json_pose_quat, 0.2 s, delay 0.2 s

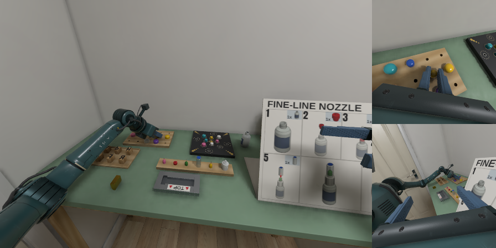R 388 -229 1062, 12 99 -7, 99 -12 -12, 110. L 669 270 849, 64 -31 -70, -44 -90 0, 17. Base. Camera 119 18 1213, 87 18 -46, 20 -98 0
{"right": {"position": [0.388, -0.229, 1.062], "rotation": [0.482, -0.574, -0.453, -0.483], "gripper": 0.110}, "left": {"position": [0.669, 0.270, 0.849], "rotation": [0.085, 0.899, -0.207, 0.377], "gripper": 0.017}, "base": [0.000, 0.000, 0.000]}

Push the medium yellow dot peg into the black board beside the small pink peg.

{"left": {"position": [0.669, 0.265, 0.872], "rotation": [0.090, 0.896, -0.219, 0.376], "gripper": 0.000}}
